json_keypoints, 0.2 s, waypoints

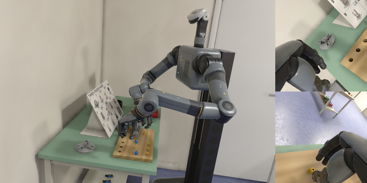R 367 83 85, 0 -1 -100, -48 88 -1, 22, tips 17 27 123, 25 66 124, 6 67 124, -13 40 67. L 527 377 172, 0 0 -100, -81 59 0, 23, tips 16 -27 124, 25 -67 125, 6 -66 125, -13 -40 67. Base. Camera 692 1313 679, -20 -94 -29, -98 18 8
{"right": {"points": [366.6, 83.8, 204.8, 377.1, 64.3, 85.0, 356.7, 101.4, 84.6], "thumb": [17.2, 27.4, 123.1], "index": [25.2, 66.0, 124.2], "middle": [5.6, 66.7, 124.3], "ring": [-13.1, 40.0, 66.6]}, "left": {"points": [527.7, 376.6, 291.9, 510.1, 389.5, 172.0, 544.8, 364.0, 171.9], "thumb": [16.4, -27.1, 123.6], "index": [25.3, -66.7, 124.6], "middle": [5.6, -66.5, 124.5], "ring": [-13.1, -40.3, 66.8]}, "base": [0.0, 0.0, 0.000]}

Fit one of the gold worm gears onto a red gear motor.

{"right": {"points": [365.7, 86.3, 199.8, 376.6, 67.6, 79.9, 356.7, 104.4, 79.6], "thumb": [17.3, 27.9, 123.1], "index": [25.7, 66.0, 124.2], "middle": [5.6, 66.8, 124.3], "ring": [-13.2, 40.0, 66.3]}, "left": {"points": [527.4, 375.6, 291.8, 509.8, 388.4, 171.8, 544.4, 363.0, 171.7], "thumb": [16.5, -26.7, 123.6], "index": [25.4, -66.8, 124.6], "ring": [-13.2, -40.2, 66.0]}}
